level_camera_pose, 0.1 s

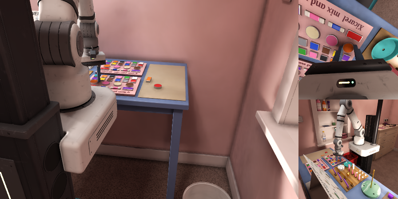R -242 421 977, 0 100 -1, -92 0 -40, 35. Base. Camera 1229, 1 47 88, 100 -2 0
R439605494500600499408500460035 B500500500

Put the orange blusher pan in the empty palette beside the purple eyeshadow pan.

R439606494500600499408500460050
